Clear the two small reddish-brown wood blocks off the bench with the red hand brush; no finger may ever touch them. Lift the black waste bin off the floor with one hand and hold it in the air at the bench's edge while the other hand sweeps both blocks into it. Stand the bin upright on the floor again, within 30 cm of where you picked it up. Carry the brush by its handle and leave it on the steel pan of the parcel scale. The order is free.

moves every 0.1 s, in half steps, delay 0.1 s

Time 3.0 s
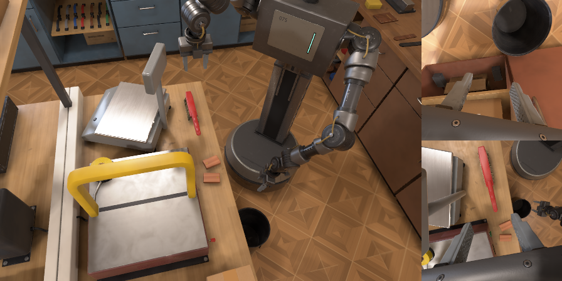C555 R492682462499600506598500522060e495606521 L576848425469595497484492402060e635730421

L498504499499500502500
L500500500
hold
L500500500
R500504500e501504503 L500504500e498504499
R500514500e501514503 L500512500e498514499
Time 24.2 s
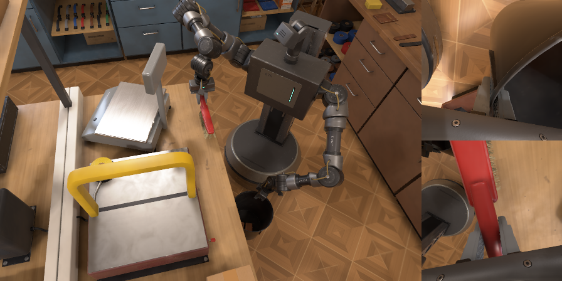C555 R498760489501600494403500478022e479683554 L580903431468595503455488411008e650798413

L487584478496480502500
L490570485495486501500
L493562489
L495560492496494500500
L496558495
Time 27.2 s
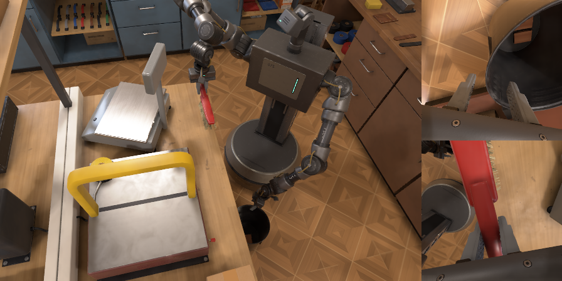C555 R498742489501600494403500478022e480667555 L577918425468595496471486405050e637803432

R502452501e499454502 L500454500e500454500
R500454500e499456502 L502456501e499454502
R500450500e499454502 L500452500e501452498
R500452500e497454501 L500454500e500454500
R502452501e499454502 L500454500e499454502
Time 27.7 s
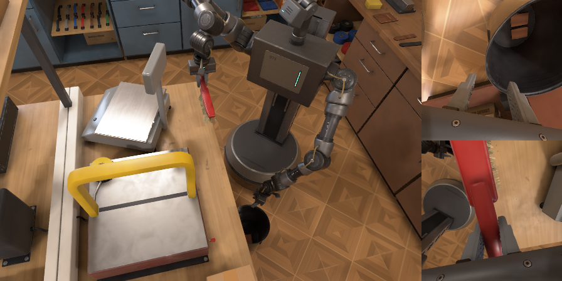C555 R498731489501600494403500478022e480656555 L577907425468595496471486405050e637792432

R502452501e499454502 L502454501e500454500
R500452500e499454502 L500452500e500454500
R501452498e499454502 L500452500e500454500
R501450498e499452502 L500452500e500452500
R500450500e499452502 L500452500e500452500
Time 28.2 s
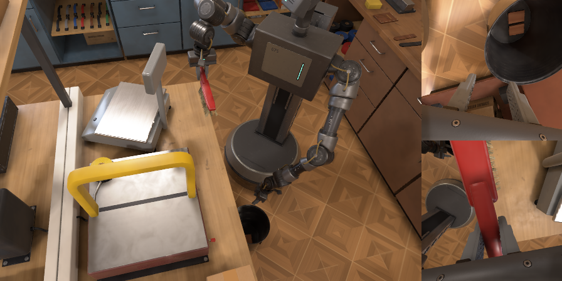C555 R498720489501600494403500478022e480644555 L577896425468595496471486405050e637781432

R502450501e499454502 L500452500e500452500
R500452500e497454501 L500454500e499454502
R500452500e497454501 L500454500e499452502
R500452500e499454502 L500454500e500452500
R502452501e499454502 L500454500e501454498
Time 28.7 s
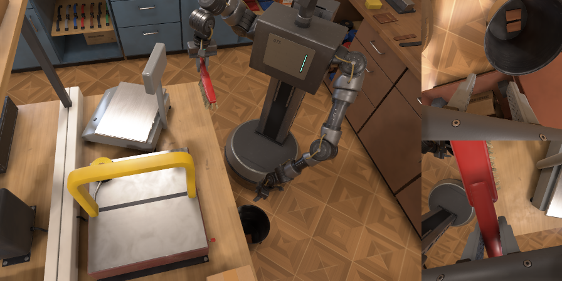C555 R498709489501600494403500478022e480633555 L577885425468595496471486405050e637770432

R502452501e499454502 L500454500e500454500
R502456501e497456501 L500456500e498456503
R500462500e494458499 L500464500e492460509
R500472500e494468499 L500474500e492470509
R500484500e496482500 L501486503e496482507
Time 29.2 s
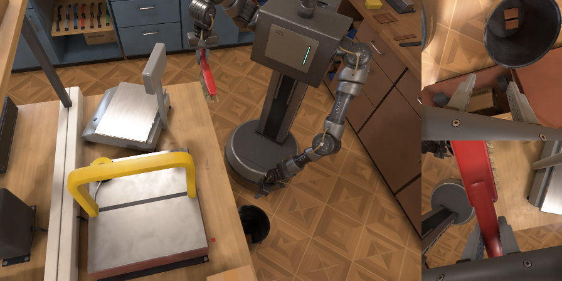C555 R498699489501600494403500478022e480622555 L577875425468595496471486405050e636759432

L502494501
hold
hold
hold
R487510518498508499500
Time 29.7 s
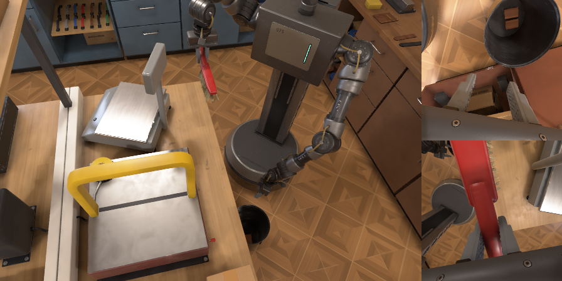C555 R498698489501600494403500478022e479620555 L577874425468595496471486405050e636757433

R476526537498516499500
R461546558498526499500
R452556569498530499500
R449560574498532499500e460552567
R451558571498532499500
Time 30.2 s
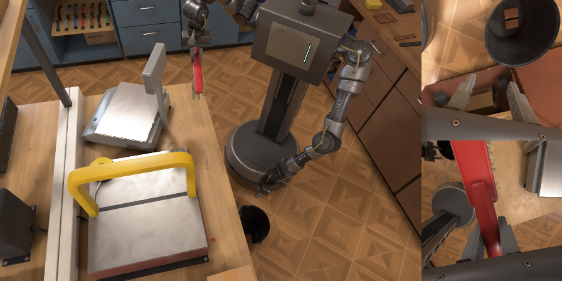C555 R490707500501600494400500495022e473627563 L577874425468595496471486405050e636757433

R452558569499532502500
R451560566499534502500
R450560563500532500500
R445560560500532500500
R433558549500528500500e479562550
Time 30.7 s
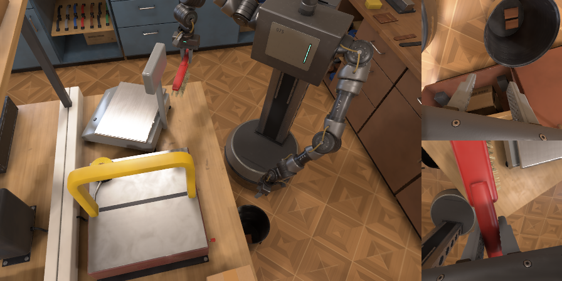C555 R478722516499600494402501521022e464641578 L577874425468595496471486405050e636757433

R423552528499520502500
R407540496497508501500
R396528463499496502500
R391514437499484502500
R395504423498478503500
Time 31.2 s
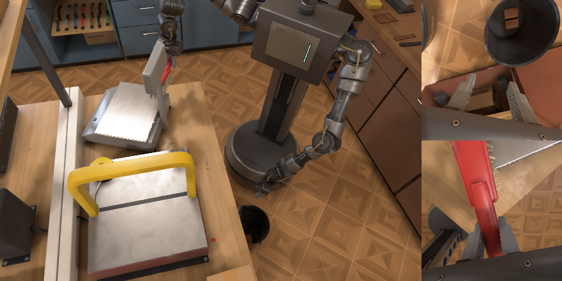C555 R458732518500600495405501530022e460653583 L577874425468595496471486405050e636757433

R399496416496474502500
R401494415496474502500
R401494415496474502500
R404496415498474503500e501512389
R418502423498478503500
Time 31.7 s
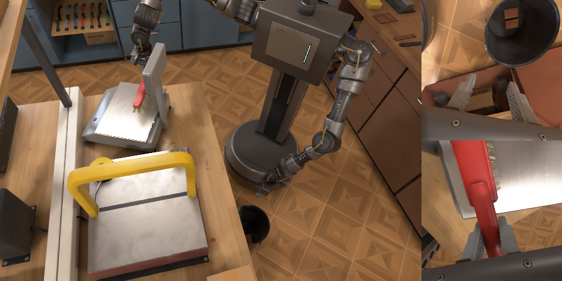C555 R434733500501600494401501511022e459650562 L577874425468595496471486405050e636757433

R434510435496482502500
R456518457496488502500
R476524474496492502500
R491530488e490532485
R497532493
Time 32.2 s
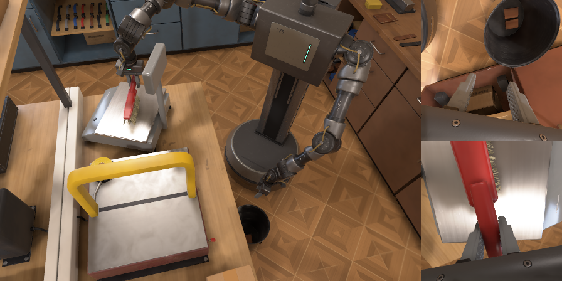C555 R422738489500600494400500500022e459655543 L577874425468595496471486405050e636757433

R499522497
hold
hold
hold
hold
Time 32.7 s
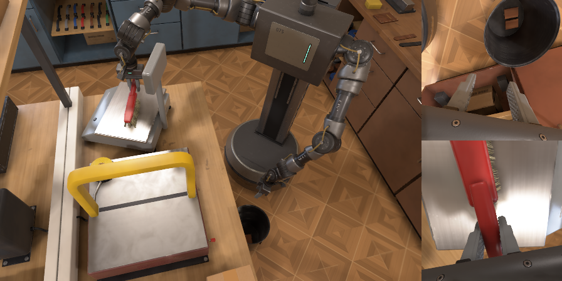C555 R422741489500600494400500500022e458659542 L577874425468595496471486405050e636757433

R500498500500500500538
hold
hold
hold
hold
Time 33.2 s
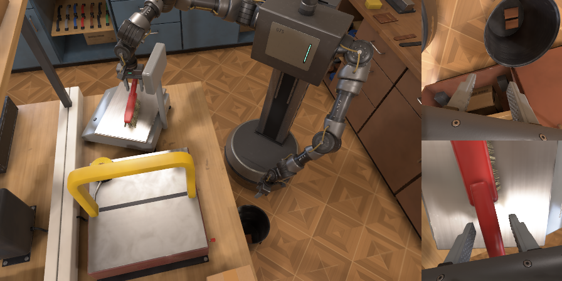C555 R422741489500600494400500500059e458659542 L577874425468595496471486405050e636757433

hold
R500496500
R502472501
R502442501
R501412503
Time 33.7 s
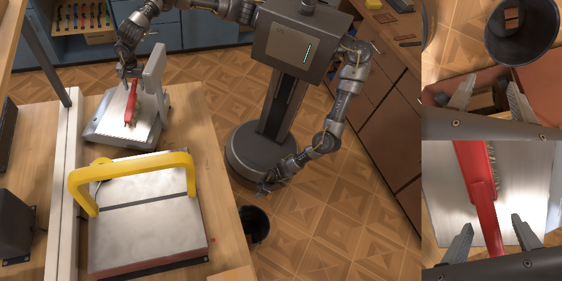C555 R422737489500600494400500500060e459656542 L577874425468595496471486405050e636757433

R502398504
R501404503
R501428503
R499460502
hold
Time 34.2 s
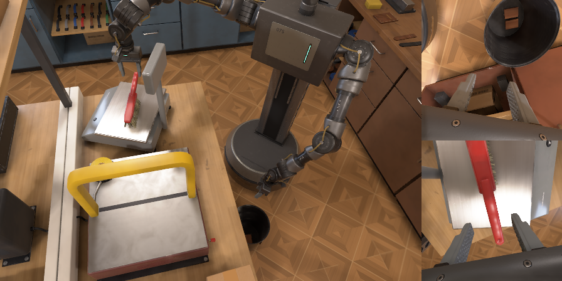C555 R422718490500600493400500500060e463648541 L577874425468595496471486405050e636757433

hold
hold
R502500501
hold
hold
hold
